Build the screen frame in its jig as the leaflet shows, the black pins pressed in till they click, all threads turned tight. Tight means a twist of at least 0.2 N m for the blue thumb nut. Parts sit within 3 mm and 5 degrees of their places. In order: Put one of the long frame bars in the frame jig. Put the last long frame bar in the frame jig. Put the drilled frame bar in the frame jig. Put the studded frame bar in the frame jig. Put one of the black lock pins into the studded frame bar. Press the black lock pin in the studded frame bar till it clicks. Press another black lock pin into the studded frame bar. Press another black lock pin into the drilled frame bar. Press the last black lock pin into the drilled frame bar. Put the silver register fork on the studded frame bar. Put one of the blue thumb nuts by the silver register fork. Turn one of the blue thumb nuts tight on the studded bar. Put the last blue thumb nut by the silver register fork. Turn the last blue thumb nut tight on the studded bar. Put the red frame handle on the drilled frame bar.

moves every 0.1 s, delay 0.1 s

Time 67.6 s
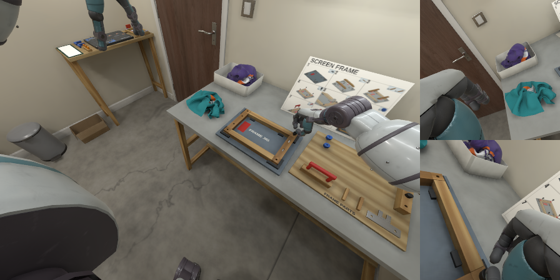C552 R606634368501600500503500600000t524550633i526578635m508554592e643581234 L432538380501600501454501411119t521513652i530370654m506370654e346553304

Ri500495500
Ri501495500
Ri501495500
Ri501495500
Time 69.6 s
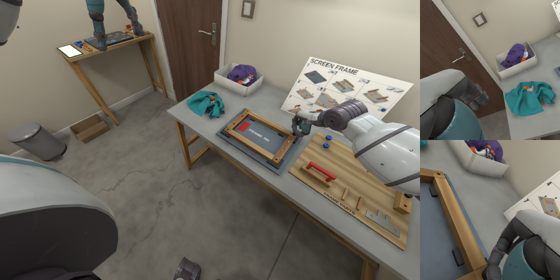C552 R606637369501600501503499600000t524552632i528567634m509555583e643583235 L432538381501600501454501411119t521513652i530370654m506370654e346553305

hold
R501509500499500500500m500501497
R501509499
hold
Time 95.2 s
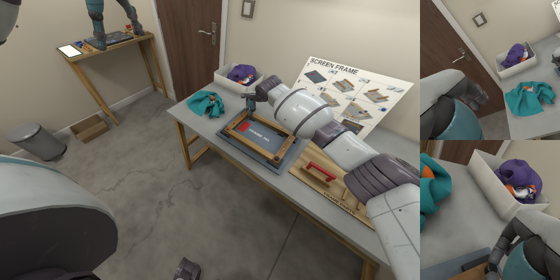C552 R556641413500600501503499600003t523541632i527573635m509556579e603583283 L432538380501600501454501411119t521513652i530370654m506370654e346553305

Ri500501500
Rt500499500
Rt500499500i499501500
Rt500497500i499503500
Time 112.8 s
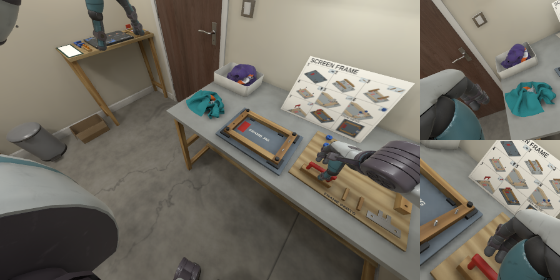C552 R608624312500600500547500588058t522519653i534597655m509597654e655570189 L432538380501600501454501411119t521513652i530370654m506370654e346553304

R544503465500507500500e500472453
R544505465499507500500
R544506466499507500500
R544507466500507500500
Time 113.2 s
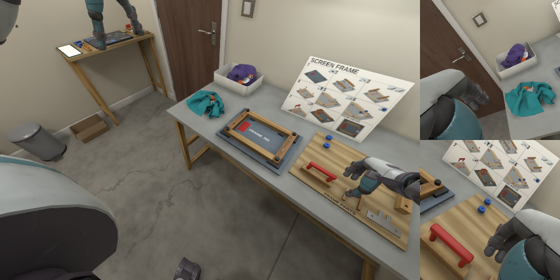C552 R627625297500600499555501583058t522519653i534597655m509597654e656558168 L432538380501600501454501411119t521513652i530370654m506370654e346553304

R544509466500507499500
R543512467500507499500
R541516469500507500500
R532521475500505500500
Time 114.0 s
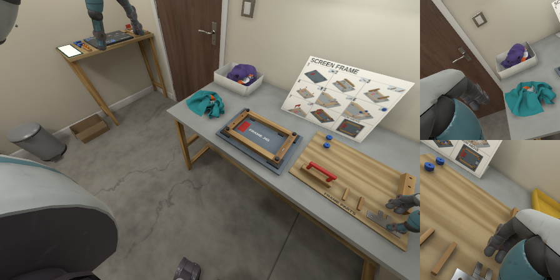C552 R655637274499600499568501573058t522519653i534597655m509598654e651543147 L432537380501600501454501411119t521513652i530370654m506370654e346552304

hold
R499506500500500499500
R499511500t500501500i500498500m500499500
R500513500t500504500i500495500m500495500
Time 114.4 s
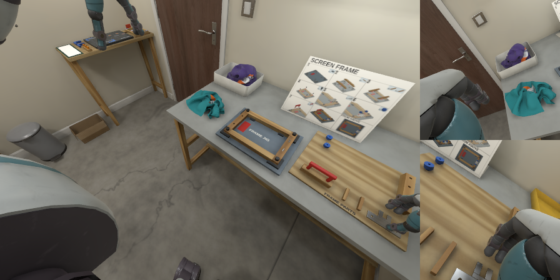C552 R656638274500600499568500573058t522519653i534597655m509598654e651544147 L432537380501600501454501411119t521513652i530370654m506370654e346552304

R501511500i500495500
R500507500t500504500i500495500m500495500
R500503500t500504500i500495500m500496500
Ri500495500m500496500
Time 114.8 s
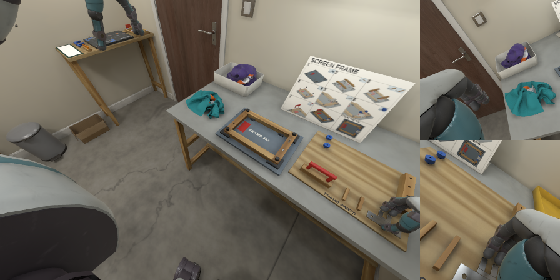C552 R655642274501600499568500573050t522522653i534592655m509593654e651545148 L432537380501600501454501411119t521513652i530370654m506370654e346552304

Rt500504500i500499500m500496500
Rt500505500m500501500
hold
Rt500506500
Rt500506500
R500502500t500506500
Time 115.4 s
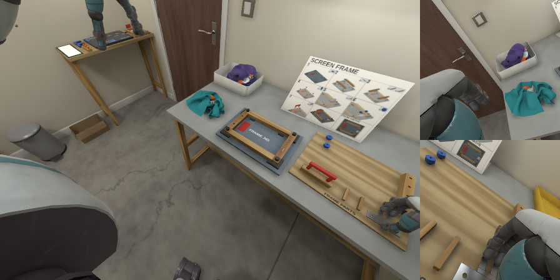C552 R656642274501600499568500573046t521525654i534591655m509592654e652545149 L432538380501600501454501411119t521513652i530370654m506370654e346552304

Rt500506500
Rt500506500
Rt500506499
Rt500506499
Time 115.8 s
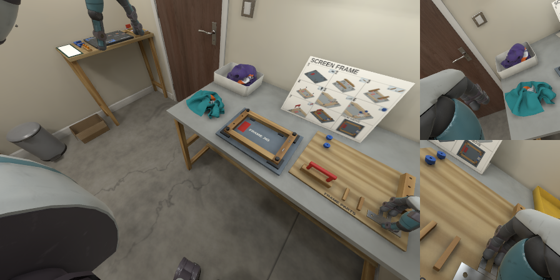C552 R656642274501600499568500573042t521529654i534591655m509592654e652545149 L432538380501600501454501411119t521513652i530370654m506370654e346552304

Rt500506500
R500500500t501505499i500496500m500498500
R500497500t502517495i499490498m500491498
R500493500t503528491i499485497m499485496
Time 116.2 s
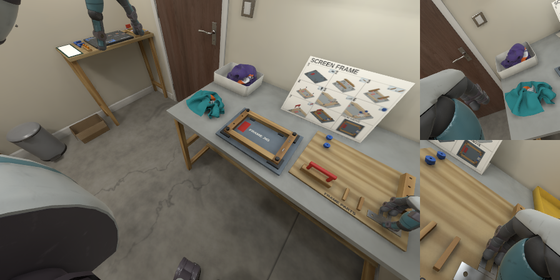C552 R656642274501600499568500573038t521533654i534589655m509593655e652545148 L432538380501600501454501411119t521513652i530370654m506370654e346552304

R500488500t504532489i498484496m499483495
R500485500
R500484500t505532489
R500489500
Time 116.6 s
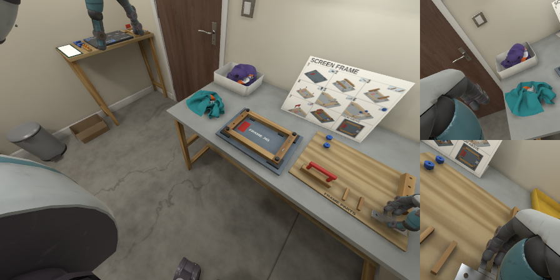C552 R655637274501600499568500573038t519533653i534588655m509593655e651544147 L432537380501600501454501411119t521513652i530370654m506370654e346552304

hold
hold
hold
R493488508500504500500
R484477517500510500500
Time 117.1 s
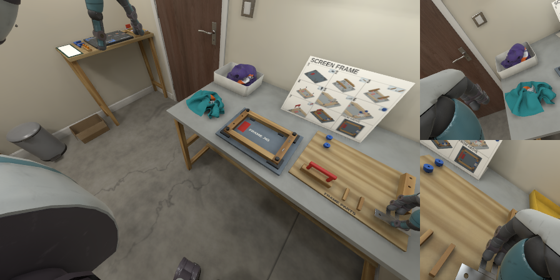C552 R655635274501600499568500573038t519533653i534588655m509593655e651542147 L432537380501600501454501411119t521513652i530370654m506370654e346552304

R474475530499517499500e511528537
R468480538499523499500
R464484544499526499500
R463488543499526500500
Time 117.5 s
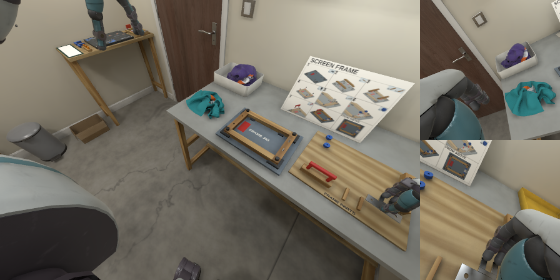C552 R646626285501600500583499556038t519533653i534588655m509593655e655553161 L432537380501600501454501411119t521513652i530370654m506370654e346552304

R463489544499526499500e500546585
R463491543499526499500e492541590
R468494536499521499500e490527576
R476497526499515499500e493509555
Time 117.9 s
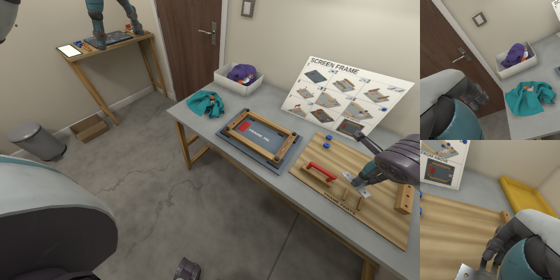C552 R631622303500600500598500521037t519533653i534588655m509593655e654572195 L432537380501600501454501411119t521513652i530370654m506370654e345552304

R483498519500512499500e496494543
R484498517500511499500e500479540
R484498518500511500500e501467542
R482497522500512500500e499459547
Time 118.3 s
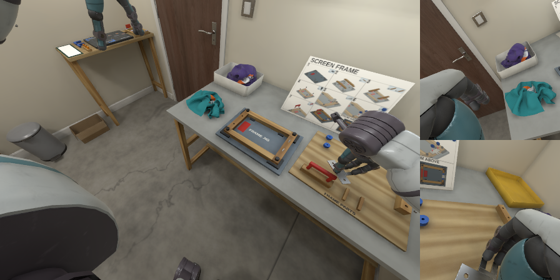C552 R622621312501600499600499501037t519533653i534588655m509593655e653571215 L432538380501600501454501411119t521513652i530370654m506370654e346552304

R479499525499514500500e494459552
R478498527500516500500e488463554
R474499530500519500500e481467558
R468501536500523500500e472471566
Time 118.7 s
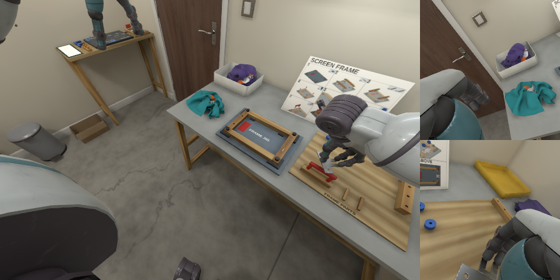C552 R614621322501600499598498480037t519533653i534588655m509593655e650555236 L432538380501600501454501411119t521513652i530370654m506370654e346552304

R463504542500525500500e463478570
R462508545500526500500e458488566
R466512540500524500500e460494554
R474518529500518500500e467493540
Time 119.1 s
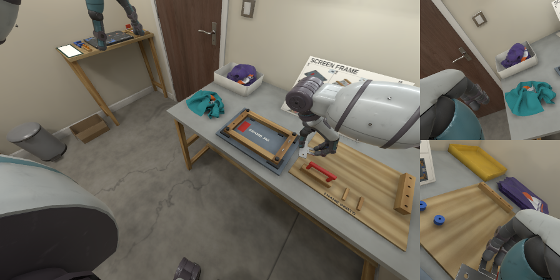C552 R602623337501600499587498451037t519533653i534588655m509593655e636546264 L432538380501600501454501411119t521513652i530370654m506370654e346552304

R485517517501511500500e477492527
R494508507e490494511
R499501501
hold
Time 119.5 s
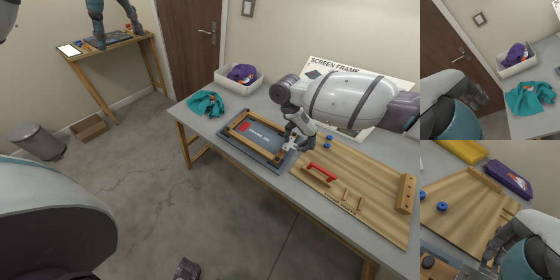C552 R592629348502600499573498432037t519533653i534588655m509593655e625543276 L432538380501600500454501411119t521513652i530370654m506370654e346552304

hold
hold
R500503501501501500500e499498502
R500506501501502500500e498496503
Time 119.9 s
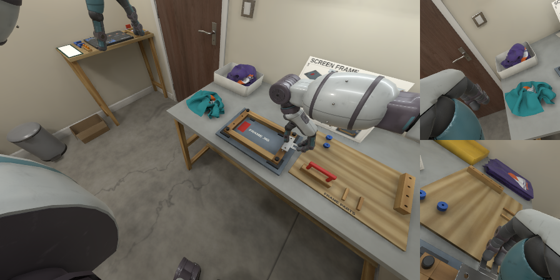C552 R592629348501600499574499432037t519533653i534588655m509593655e625543276 L432538380501600501454501411119t521513652i530370654m506370654e346553304

R500506499e499494501
R501503499e499491501
Re499490501
R500501500
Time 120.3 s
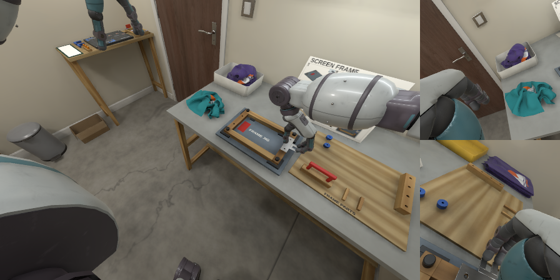C552 R592631348501600500572499431037t519533653i533588655m509593655e625541277 L432538380501600501454501411119t521513652i530370654m506370654e346553304

hold
hold
R500501500
R500502500
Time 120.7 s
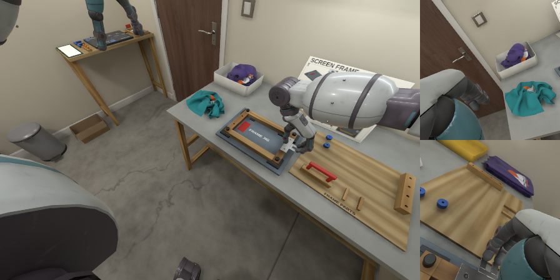C552 R592632348501600500572499431037t519533653i533588655m509593655e624539277 L432538380501600501454501411119t521513652i530370654m506370654e346553304

R500502500
hold
hold
hold
R500503500
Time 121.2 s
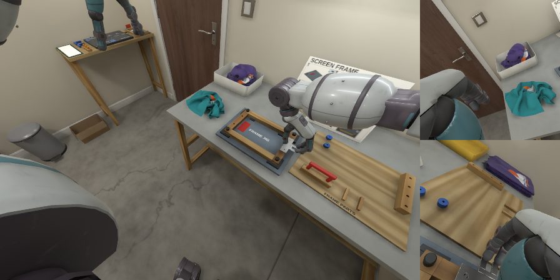C552 R592633348501600500572499431037t519533653i533588655m509593655e624540277 L432538380501600501454501411119t521513652i530370654m506370654e346553304

R500505500
R500507500
R500506500
R500504500
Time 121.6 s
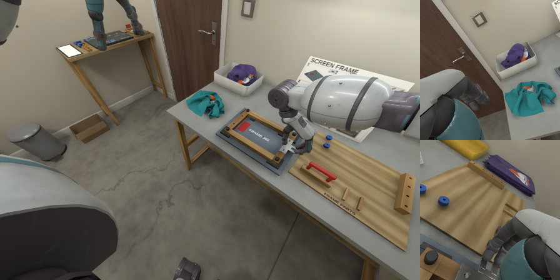C552 R593635348501600500572499431037t519533653i533588655m509593655e624541278 L432538380501600501454501411119t521513652i530370654m506370654e346553304

R500502500
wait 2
R500501500t506531489i499486496
R500500500t505520494i499492498m499489496
Rt503499499i500503500m500499499
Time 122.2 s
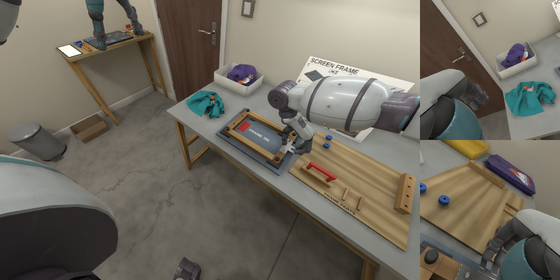C552 R593635348501600500572499431037t519533653i534588655m509593655e624542278 L432538380501600501454501411119t521513652i530370654m506370654e346553304

Rt502485500i500511500m500506499
Rt502482500i500513500m500508500
Ri500510500
Rt500493500i500503500m500503500
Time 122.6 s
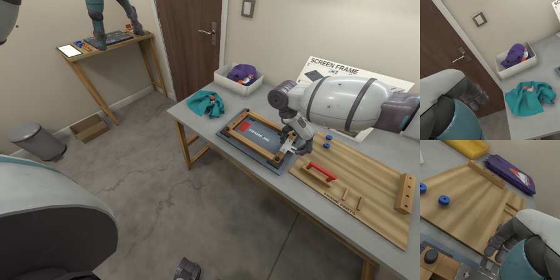C552 R593635348501600500572499431060t521519653i533599655m509599654e624542278 L432538380501600501454501411119t521513652i530370654m506370654e346553304

hold
hold
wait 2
R500498500
R500491500
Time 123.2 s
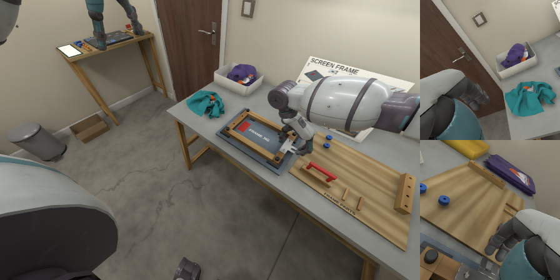C552 R593635348501600500572499431065t521515653i533600655m509600654e624542278 L432538380501600501454501411119t521513652i530370654m506370654e346553304

R502483500500498500500t500504500i500498500m500499500e502485499
R512484503500488500500t500507500i500495500m500495500e503468497
R524489507500477500500t500510500i500492500m500492500e507467492
R533494510499469500500t500511500i500490500m500489500e513476485
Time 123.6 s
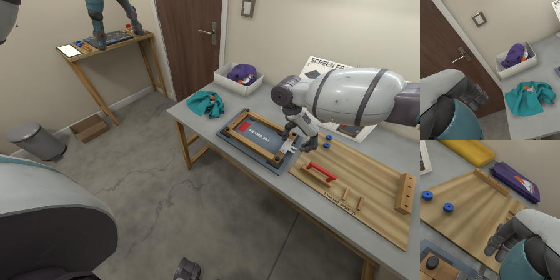C552 R596629349502600501580499440057t521519653i533597655m509598654e625535277 L432538380501600501454501411119t521513652i530370654m506370654e346553304

R537500511499465500500t500502500i500498500m500499500
R538502512500463500500t501512498i500494499m500495499
R539502512500462500500t500499500i500498500m500498500
R539504511501462500500t500502500i500496500m500496500
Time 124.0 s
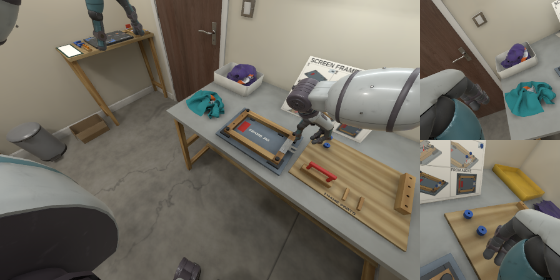C552 R611629354501600499599499487040t521530652i533589654m509591654e631527269 L432538380501600501454501411119t521513652i530370654m506370654e346553304

R538504511501462500500t500503500i500498500
R538505512501462500500t502518496i499492498m500493498e524497463
R539505512501462501500t500500501i501500500m500499500e522497463
R539506511501463501500i500502501e520502465
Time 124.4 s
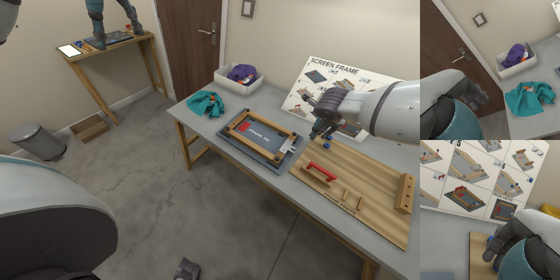C552 R627631359501600499591500542026t522538651i533584653m509585653e641525255 L432538380501600501454501411119t521513652i530370654m506370654e346553304

R539506511501463501500t499490502e518503466
R538509511501463501500m500501501e513504475
R537509512502464501500
R532510510502469501500e508515485
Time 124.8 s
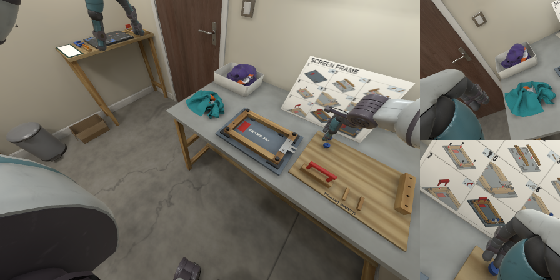C552 R642634364501600498556501583038t521529653i533587655m509587654e648525244 L432537380501600501454501411119t521513652i530370654m506370654e346553304

R527512508502475501500e507524488
R517509505502485501500e505521492
hold
hold
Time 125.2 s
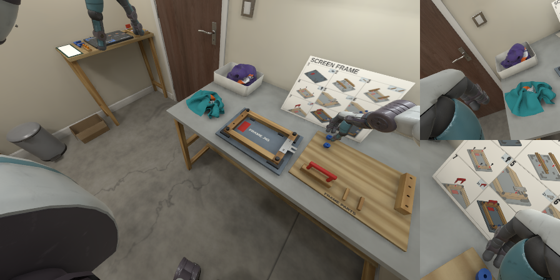C552 R651638366500600499529500596038t521529653i533587655m509587655e650532239 L432537380501600500454501411119t521513652i530370654m506370654e345552304

hold
R500500500
hold
hold
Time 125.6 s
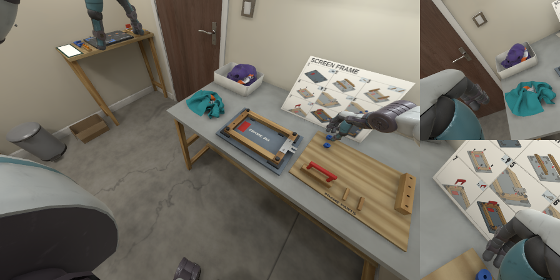C552 R651637366500600500529500596038t521529653i533587655m509587655e651533239 L432537380501600501454501411119t521513652i530370654m506370654e346552304

R501501501
hold
R500500500
hold
hold
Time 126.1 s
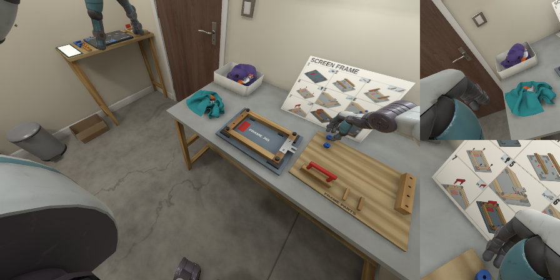C552 R652638366500600500529500596038t521529653i533587655m509587655e651533239 L432537380501600501454501411119t521513652i530370654m506370654e346552304

R500506500499500500500
R500511500t500502500i500497500m500498500
R500513500t500505500i500494500m500495500
R500511500i500494500m500495500
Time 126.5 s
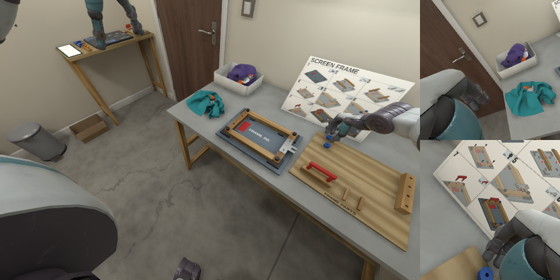C552 R652640366500600499529501596036t521530653i533586655m509586655e650534239 L432537380501600501454501411119t521513652i530370654m506370654e346552304

R500507500t500504500i500494500m500495500
Rt500504500i500494500m500495500
Ri500494500m500495500
R499501500t500503500i500493500m500494500
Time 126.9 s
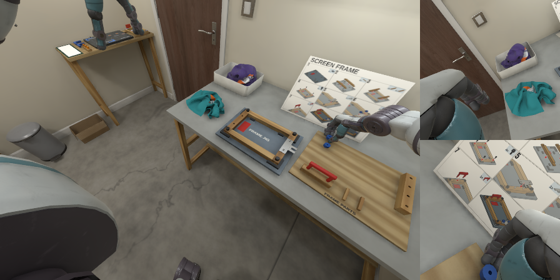C552 R652643366500600499529500596024t522535653i533579655m509580655e650536240 L432537380501600501454501411119t521513652i530370654m506370654e346552304

Rt500504500i500493499m500494500
Rt500499500i500499499m500494500
Rt500501500i500497499m500499500
Rt501506499i499496499m500499499
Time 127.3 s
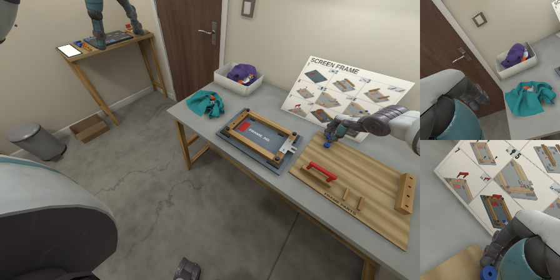C552 R651643367500600500529500596019t521535654i534575655m509574655e650536240 L432537380501600501454501411119t521513652i530370654m506370654e346552304

Rt501511498i499493499m500497498
Rt501514496i499493498m499495497
R501497500
R500493500t501513497i499492498m500494498
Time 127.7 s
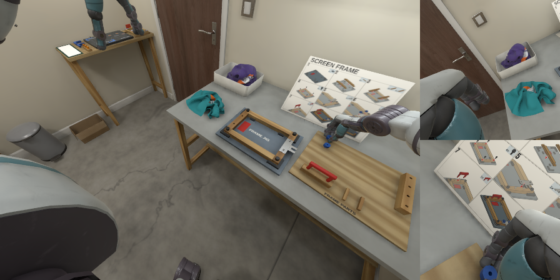C552 R651643366500600499529501596016t521537653i534574655m509574654e650536240 L432537380501600501454501411119t521513652i530370654m506370654e346552304

R500485500m500494498
R500482500e501489496
R501487500e500490499
R500496500
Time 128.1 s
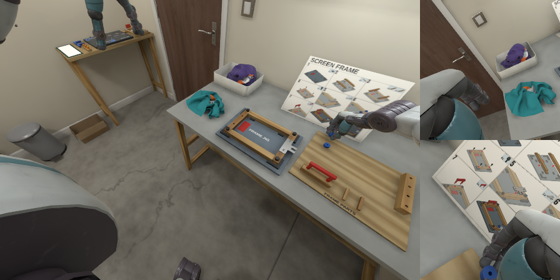C552 R652637367500600500529500596016t521537653i534573655m509574654e651533239 L432537380501600501454501411119t521513652i530370654m506370654e346552304

hold
hold
hold
hold
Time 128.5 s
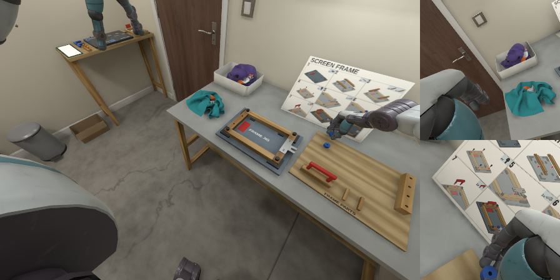C552 R651637366500600499529501596016t521537653i534573655m509574654e650532239 L432538380501600500454501411119t521513652i530370654m506370654e346552304

R500499500
R499499500
hold
hold
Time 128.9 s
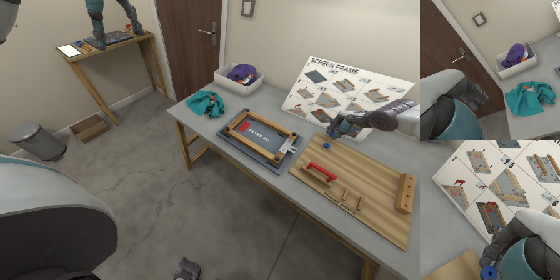C552 R651637366500600499529501596016t521537653i534573655m509574654e650532239 L432538380501600501454501411119t521513652i530370654m506370654e346552304

hold
R500498500500499500500t501507499i499496499m500497499
Rt500501500i500499500m500499500
R501498500t500499500i500501500m500501500
hold
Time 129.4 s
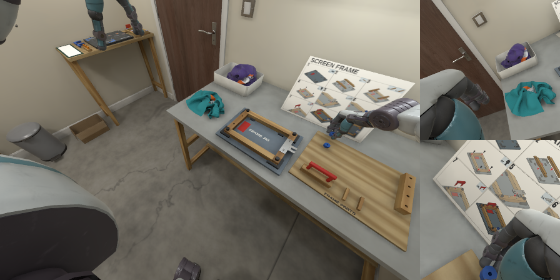C552 R651636367500600499528501596018t521536654i534574656m509574655e650532239 L432538380501600501454501411119t521513652i530370654m506370654e346552304

Rt500500499i500501500m500501500
R500499500500499500500t500499500i500501500m500502500
R500494500500495500500t500495500i500506500m500506500
R500491500500491500500t500492500i500512499m500511500
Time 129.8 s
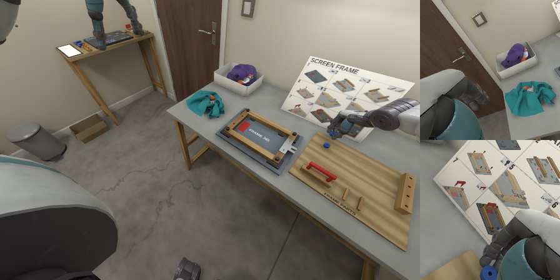C552 R651636366500600499527501596021t521535653i535575656m509576655e651532238 L432538380501600501454501411119t521513652i530370654m506370654e346552304

R500501500500489500500t501492500i499513499m500511500
R500513499500489500500t501496500i499508499m500507500
R500513499500493500500t501500500i499502500m500502500
R501505500
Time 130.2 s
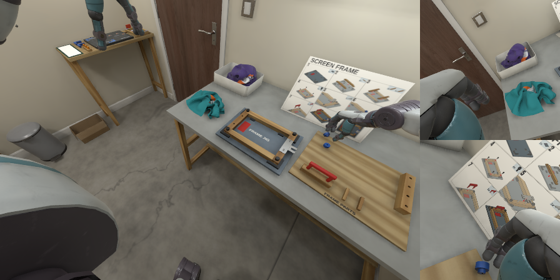C552 R651637366501600499512501599040t521527654i534588655m509588655e651534238 L432538380501600501454501411119t521513652i530370654m506370654e346552304

hold
Rt500501500
hold
hold
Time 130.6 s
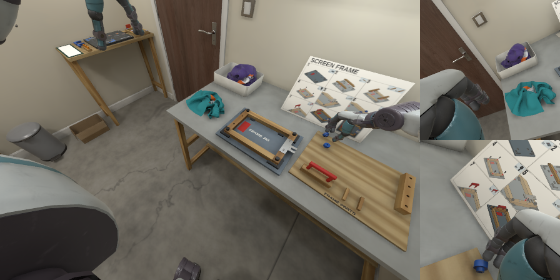C552 R652637366501600500512500599038t522528653i533587655m509587655e651535238 L432538380501600501454501411119t521513652i530370654m506370654e346552304

hold
R500501500
hold
hold
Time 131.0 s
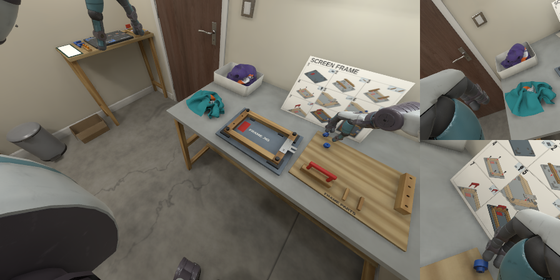C552 R652638366501600500512500599038t522529653i533587655m509587655e651535238 L432538380501600501454501411119t521513652i530370654m506370654e346552304

hold
R500501500
Ri501500499
R500502498
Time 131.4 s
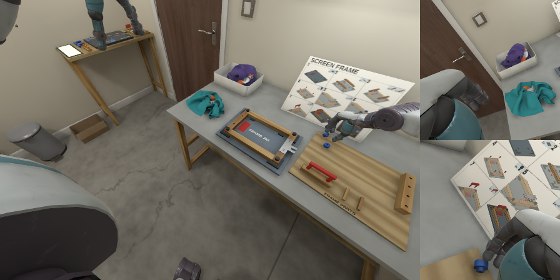C552 R652638366501600500512500599038t522529653i533587655m509587655e651535238 L432538380501600501454501411119t521513652i530370654m506370654e346552304

R500502496
R501503494e501497497
R501502494
R501501495i499500501
